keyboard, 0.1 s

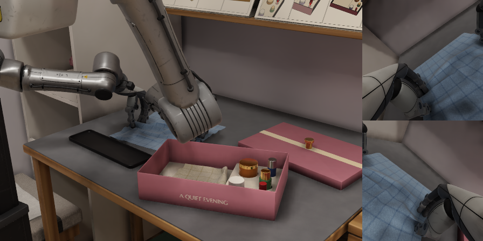R 31 578 1327, 1 100 1, 56 -1 83, 23, tips 15 29 134, 26 69 136, 7 67 135, -11 43 71. L -156 578 1453, 0 100 0, -57 0 -82, 23, tips 15 -27 135, 26 -67 136, 7 -66 135, -11 -44 72. Base. Camera 595, -1 37 93, 100 3 0

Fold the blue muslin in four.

R> x23 thumb 2 12 -5 index -1 -6 -2 middle 0 -6 -2 L> x13 thumb 1 -12 -3 index -1 4 -2 middle 0 3 -2 ring 0 0 -2
